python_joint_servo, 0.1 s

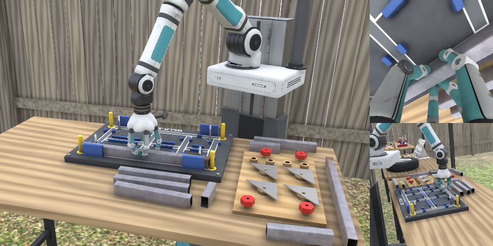R joints 14 43 108 0 29 -36, 548 -121 34, 0 0 -100, 93 38 0, 22, tips 0 -16 145, 38 -18 154, 9 18 146, -8 19 145, -37 -16 153. Torso joints 797. Base. Camera 1429 699 597, -76 -55 -35, -59 81 2
arm.servo_j([0.245, 0.755, 1.876, 0.007, 0.510, -0.636])
arm.gripper.move(0.022)
arm.move_thumb(0.000, -0.016, 0.145)
arm.move_index(0.038, -0.018, 0.154)
arm.move_middle(0.009, 0.018, 0.146)
arm.move_ring(-0.008, 0.019, 0.145)
arm.move_little(-0.037, -0.016, 0.153)
torso.move(0.797)
base.move(0.000, 0.000, 0.000)

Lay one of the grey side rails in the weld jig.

arm.servo_j([0.244, 0.762, 1.873, 0.006, 0.506, -0.635])
arm.gripper.move(0.007)
arm.move_thumb(0.000, -0.006, 0.139)
arm.move_index(0.038, -0.013, 0.154)
arm.move_middle(0.005, 0.008, 0.140)
arm.move_ring(-0.005, 0.008, 0.140)
arm.move_little(-0.035, -0.013, 0.152)
